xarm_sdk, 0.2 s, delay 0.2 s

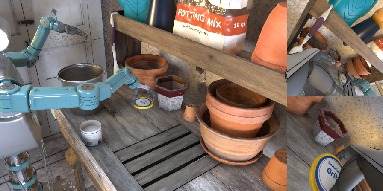R 676 -228 168, 2 -7 -100, 100 -3 2, 96, tips 16 -22 117, 21 106 124, 4 106 124. L 493 195 477, 2 -99 -14, -93 -7 36, 96, tips 15 12 123, 21 -106 124, 4 -106 125. Camera -5 -1281 915, 47 73 -49, 84 -55 -1
right.set_servo_cartesian([676.1, -228.5, 168.4, 178.9, 3.8, 88.2])
right.set_gripper_position(850)
right.move_thumb(16.3, -21.5, 117.3)
right.move_index(21.0, 105.8, 124.1)
right.move_middle(4.1, 105.8, 124.4)
left.set_servo_cartesian([493.4, 194.5, 476.7, 111.3, -67.4, -18.4])
left.set_gripper_position(850)
left.move_thumb(15.1, 11.9, 123.1)
left.move_index(21.2, -105.6, 124.3)
left.move_middle(4.1, -106.1, 125.3)

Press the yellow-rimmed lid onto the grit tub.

right.set_servo_cartesian([674.6, -228.4, 182.3, 178.9, 3.8, 88.7])
right.move_thumb(14.3, -20.6, 118.3)
right.move_index(21.1, 100.3, 125.9)
right.move_middle(4.1, 105.8, 125.4)
left.set_servo_cartesian([493.0, 194.5, 477.9, 111.3, -67.5, -18.4])
